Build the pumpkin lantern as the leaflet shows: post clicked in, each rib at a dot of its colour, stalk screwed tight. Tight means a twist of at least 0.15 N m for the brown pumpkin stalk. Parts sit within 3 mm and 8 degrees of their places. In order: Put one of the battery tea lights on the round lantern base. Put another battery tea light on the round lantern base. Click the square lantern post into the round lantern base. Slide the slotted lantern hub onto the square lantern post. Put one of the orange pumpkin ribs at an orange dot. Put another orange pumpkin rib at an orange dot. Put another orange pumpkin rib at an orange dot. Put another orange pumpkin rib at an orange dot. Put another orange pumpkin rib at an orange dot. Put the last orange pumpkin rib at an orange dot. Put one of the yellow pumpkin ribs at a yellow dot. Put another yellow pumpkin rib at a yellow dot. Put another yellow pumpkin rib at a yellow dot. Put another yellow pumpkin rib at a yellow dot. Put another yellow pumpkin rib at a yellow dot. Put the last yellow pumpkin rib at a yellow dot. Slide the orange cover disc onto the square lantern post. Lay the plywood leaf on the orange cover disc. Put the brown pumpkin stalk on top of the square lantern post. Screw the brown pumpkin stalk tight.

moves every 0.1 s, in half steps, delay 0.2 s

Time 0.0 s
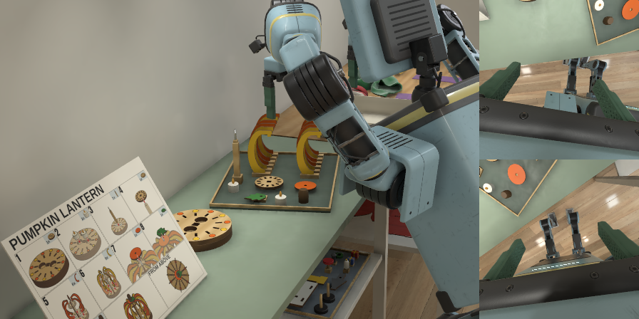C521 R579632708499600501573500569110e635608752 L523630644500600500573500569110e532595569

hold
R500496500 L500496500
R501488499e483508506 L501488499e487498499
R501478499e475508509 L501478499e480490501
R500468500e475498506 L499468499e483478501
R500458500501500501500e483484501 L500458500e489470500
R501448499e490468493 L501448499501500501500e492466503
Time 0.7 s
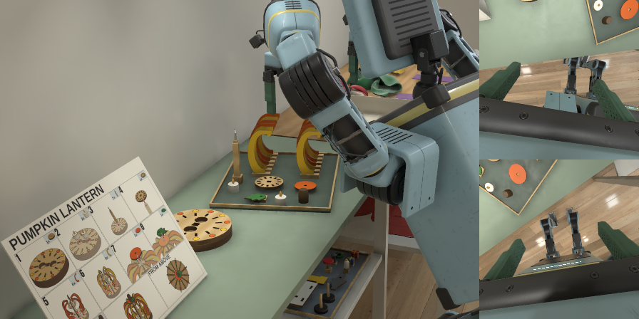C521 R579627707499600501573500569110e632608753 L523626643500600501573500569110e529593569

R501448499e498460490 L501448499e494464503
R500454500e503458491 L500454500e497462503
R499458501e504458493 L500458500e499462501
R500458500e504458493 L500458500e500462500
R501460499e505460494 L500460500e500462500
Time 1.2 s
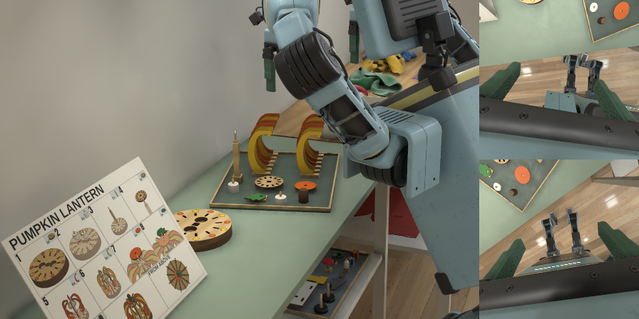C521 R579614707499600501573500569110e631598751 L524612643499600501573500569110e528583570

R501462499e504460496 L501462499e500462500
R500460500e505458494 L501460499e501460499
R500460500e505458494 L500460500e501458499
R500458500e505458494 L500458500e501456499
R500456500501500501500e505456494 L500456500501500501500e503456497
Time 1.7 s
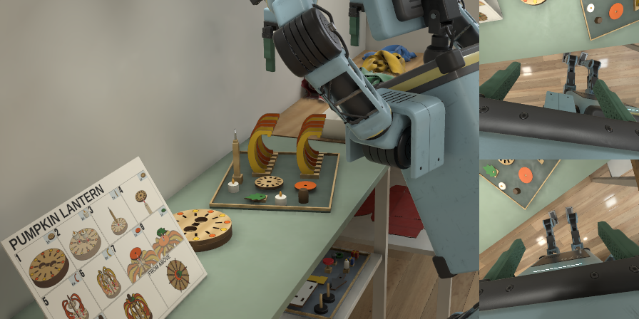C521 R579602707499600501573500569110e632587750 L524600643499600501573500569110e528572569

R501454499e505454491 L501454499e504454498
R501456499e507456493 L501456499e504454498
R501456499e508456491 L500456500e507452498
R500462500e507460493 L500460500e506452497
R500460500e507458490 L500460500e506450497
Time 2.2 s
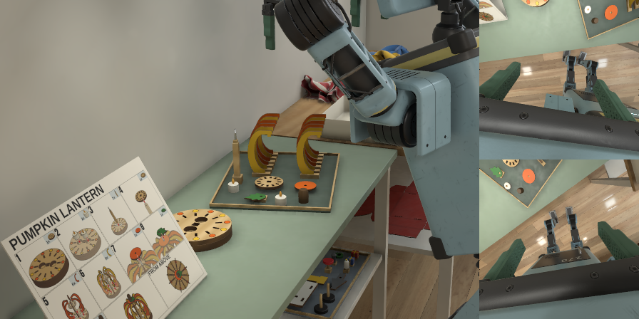C521 R579590707498600502573500569110e634575747 L524588643499600502573500569110e529560569

R500460500e508458488 L500460500e507448498
R499466501e511460488 L499466501e507450498
R497478503499500499500e512466490 L497476503499500499500e506454500
R496490504e508482494 L496488504e502472504
R495500506499500499500 L495500506499500499500e496492504
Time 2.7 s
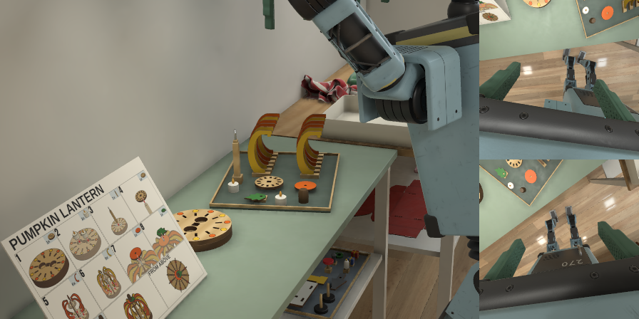C521 R579581707499600501573500569110e637564745 L524579643499600501573500569110e531546568

R497504506
R500496500500500500500 L500496500
hold
hold
B500500501
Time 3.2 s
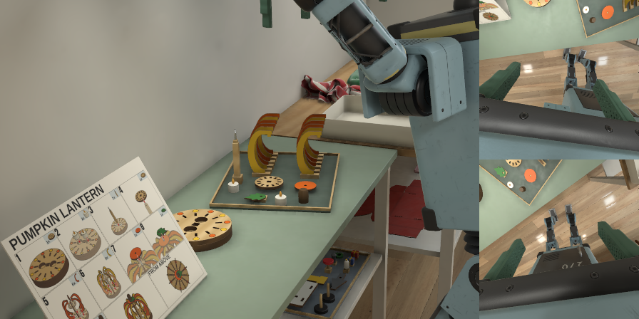C521 R578582708500600500573500569110e637564745 L523580644500600500573500569110e530545569

B501503506
B502507516
B502512528
B503517540
B504522549
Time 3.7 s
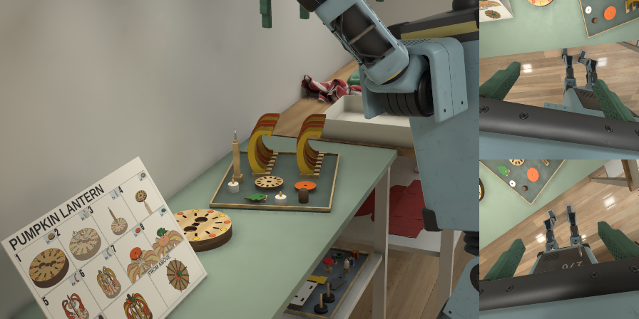C521 R573582704499600500570500572110e629564743 L521580638500600500569500572110e531545563

B504526557
B504529564
R500498497 B505531571
B505533575
B505534578
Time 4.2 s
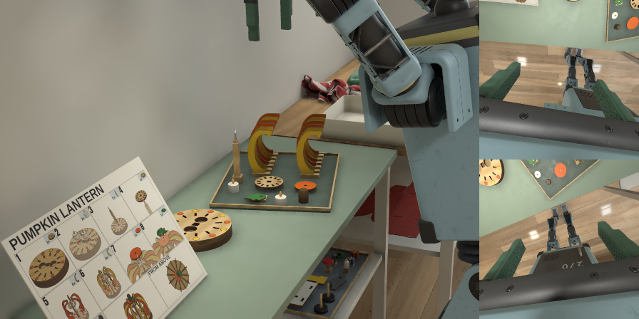C521 R547582680499600500552500585110e594564731 L511580604500600500552500586110e538545534

B505534579
B505534578
B504534576
B504532572
B504529566
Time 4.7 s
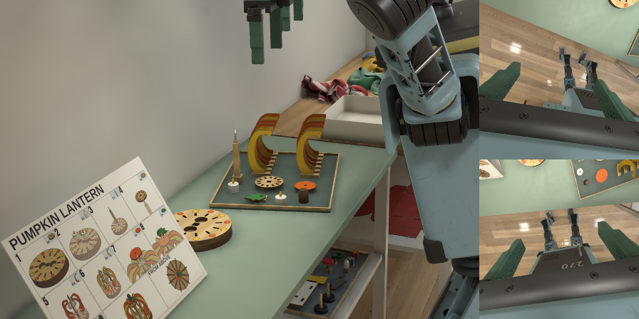C521 R521582638499600500522500597110e553564704 L511580554500600500522500598110e556545499

B504526560
B504522551
B504518542
B503514532
B502509521
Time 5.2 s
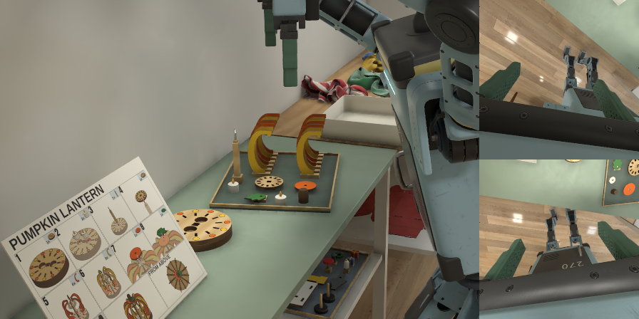C521 R513582609499600500503500600110e529563678 L519580524499600500503500600110e576545478

B501504510
hold
hold
hold
hold
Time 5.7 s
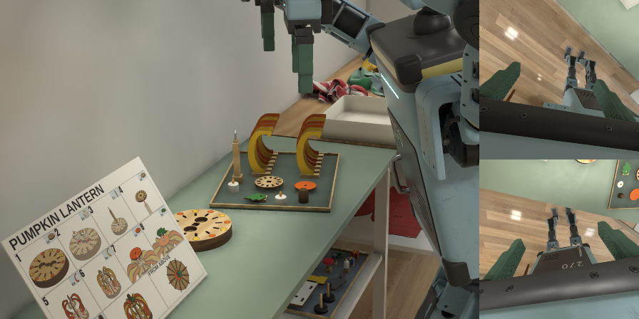C521 R512582605499600500500500600110e525564673 L520580521499600500500500600110e580545475

hold
hold
hold
E499500
E486508
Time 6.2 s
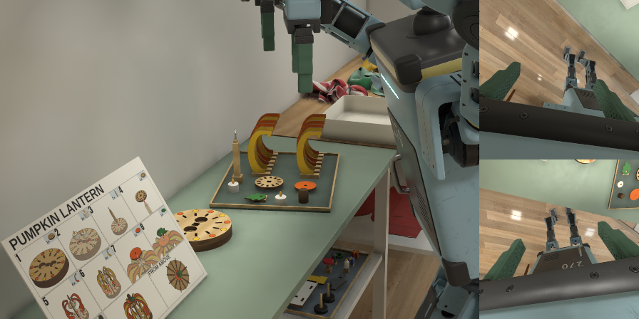C521 R512582605499600500500500600110e525564673 L520580521499600500500500600110e580545475

E459523
E425542
E396558
E381566
E385564
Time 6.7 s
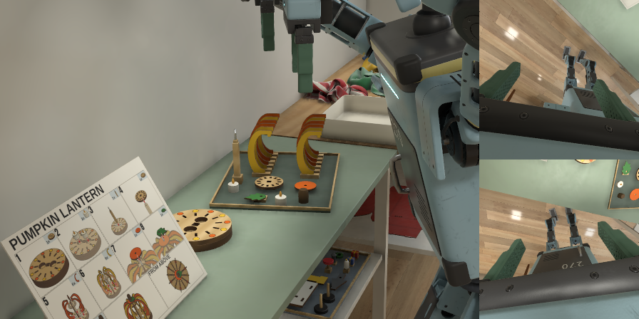C521 R512582605499600500500500600110e525564673 L520580521499600500500500600110e580545475

E407551
E442532
hold
hold
hold
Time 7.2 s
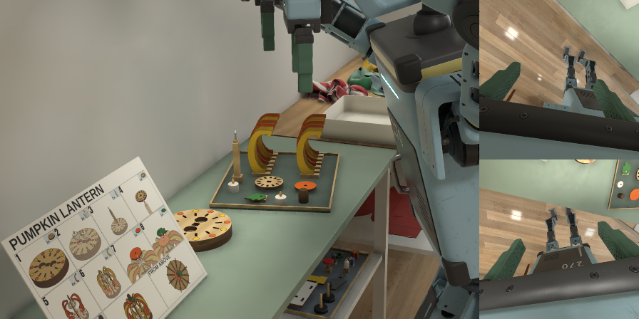C521 R512581605499600500500500600110e525563673 L520580521499600500500500600110e580545475

hold
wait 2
R498496504500500500460
R495496510500500500460e506496510
R489522523500500500460e512496532
R483556539500500500460e519500558
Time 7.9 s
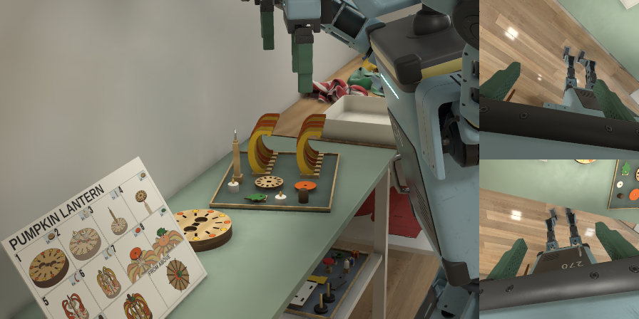C521 R511581606499600500500500600082e526563673 L520580521499600500500500600110e580545475

R480582553500500500468e524506572
R479594561e521518575
R480602565e510542574
R485600564e510554571
R489604566e509562567
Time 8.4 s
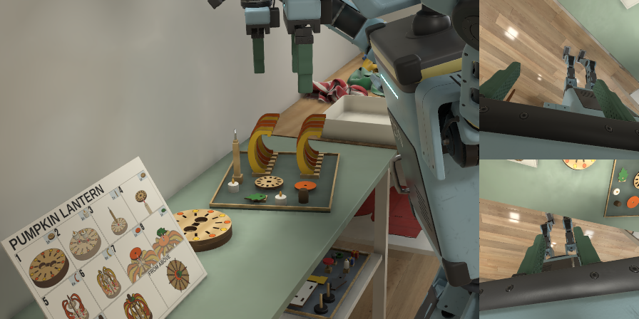C521 R506602620499600500500500600042e530567691 L520579521499600500500500600110e580545475

R493598568500500500500e517560568
R494602569e520560562
R497600569e526558560
R501596568e533556559
R506598570
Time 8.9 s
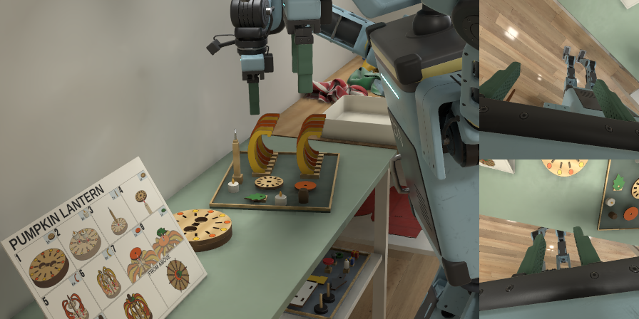C521 R503633640499600500500500600042e535584709 L520580521499600500500500600110e580545475

R508598573
R512598574
R517594573500500497500
R522592574
R526592575500500500500
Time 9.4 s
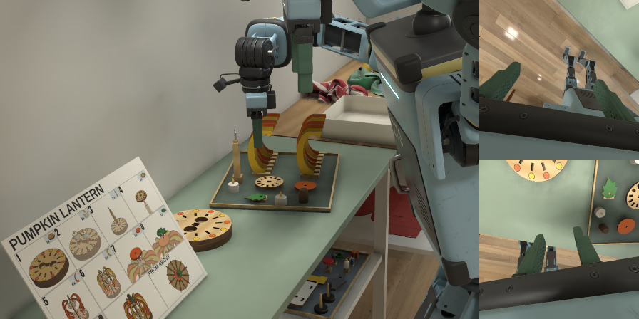C521 R505656658500600500500500600042e547599724 L520580521499600500500500600110e580545475

R529590576
R535586573
R538578570
R537566560
R533552546
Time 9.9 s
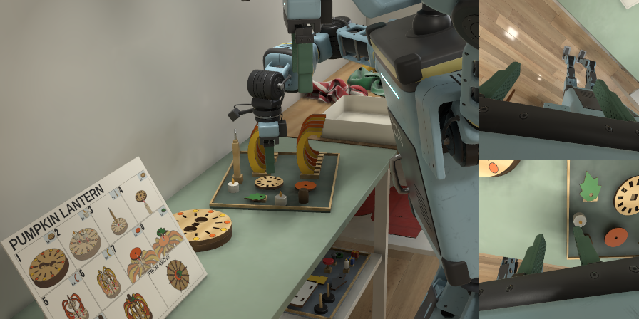C521 R513680678500600500500500600042e565609734 L520580521499600500500500600110e580545475

R521542527
R509532513
R502518506
hold
hold
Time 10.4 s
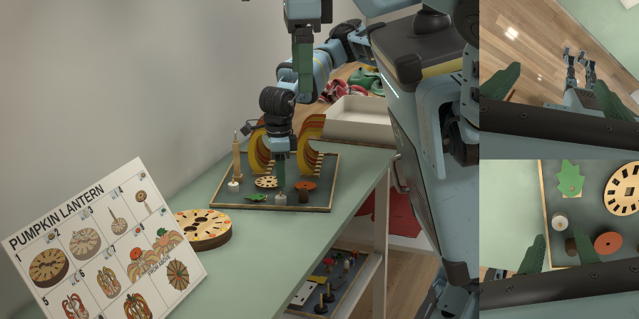C521 R518691685500600500500500600042e572611736 L520580521499600500500500600110e580545475

hold
R497516500
R496534501500502500500
R499544501
R499546501
R500538500
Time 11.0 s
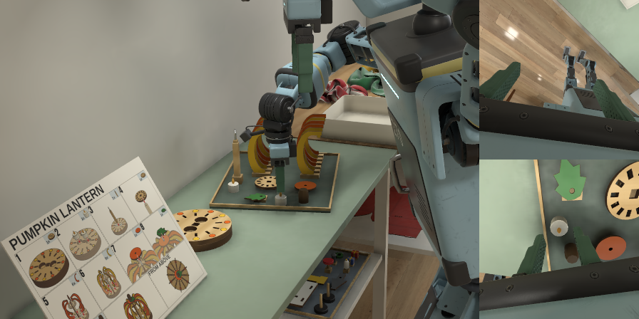C521 R518698685500600500501500600042e570613735 L520580521499600500500500600110e580545475

R500526500e489502496
R500512500
hold
hold
R500500500500500500460
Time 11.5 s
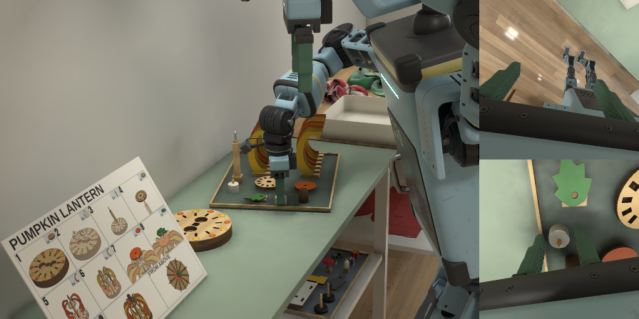C521 R517703685500600500501500600042e567614734 L520580521499600500500500600110e580545475

R500500500500500500460
R500500500500500500461
hold
R499498499
R493486495
R484470488
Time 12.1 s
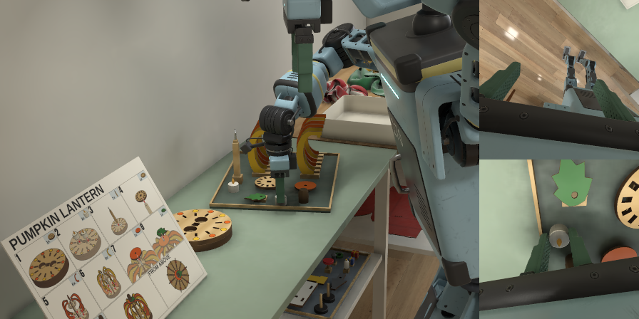C521 R517703685500600500501500600028e567614734 L520580521499600500500500600110e580545475

R459464469
R435466451
R418470437501500499500
R408472432e401494446
R402476429e402492437
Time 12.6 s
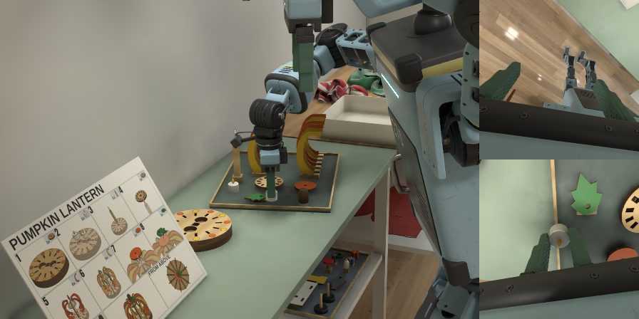C521 R507695677500600500501500600028e555613729 L521580521499600500500500600110e580545475

R402480429
R404484427
R405488429
R408494432
R412500436500500500500
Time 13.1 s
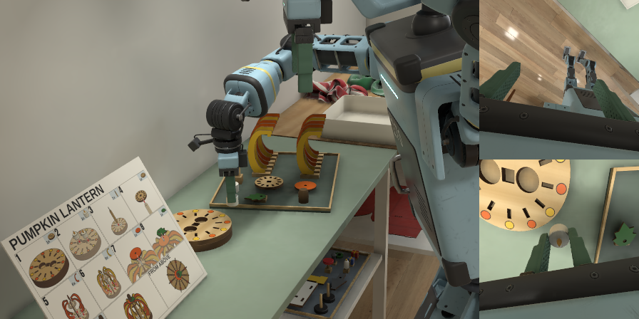C521 R479689655501600500501500600028e531613709 L520580521499600500500500600110e580545475

R427506447
R443512460
R466518477
R486522491
R497516500
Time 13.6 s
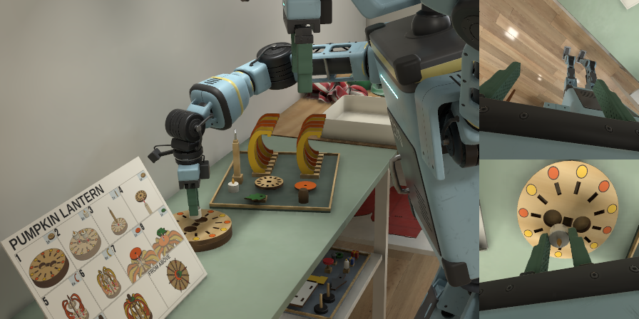C521 R462690643501600500501500600028e519617690 L520580521499600500500500600110e580545475

hold
hold
hold
R499512501
R497520503500500503500
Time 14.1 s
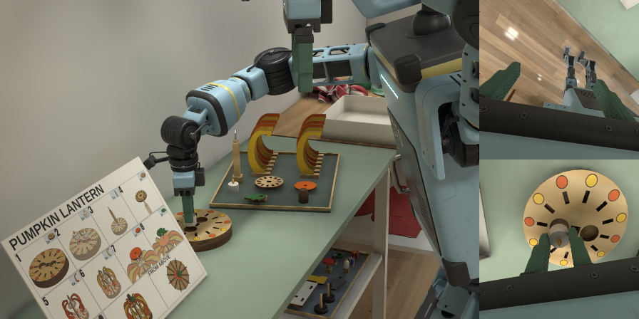C521 R461693642501600500501500600028e519618689 L520580521499600500500500600110e580545475

R500520503
R500514500
R500512500
R500512500
R500512500
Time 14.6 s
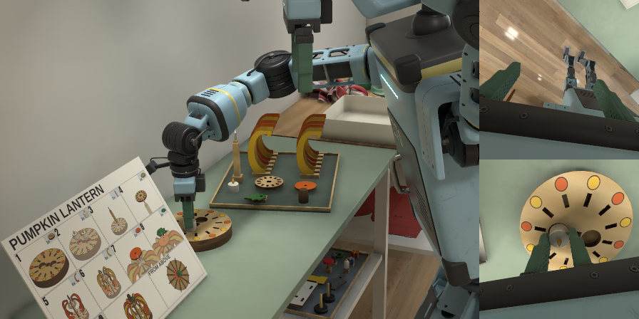C521 R461698642499600500501500600028e519620689 L520580521499600500500500600110e580545475

R500512500
hold
hold
hold
R500502500500500500515
hold
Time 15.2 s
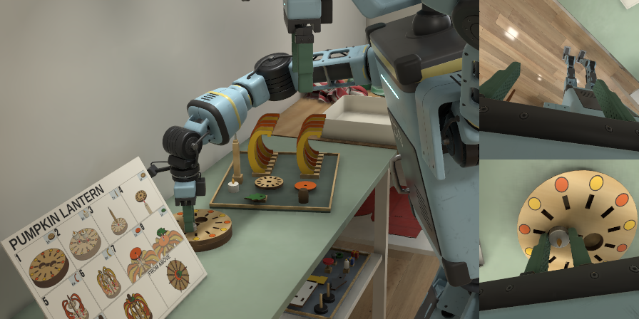C521 R461699642499600500501500600028e519621689 L520580521499600500500500600110e580545475

hold
hold
R500488500
R500466500
R504454507e503468516
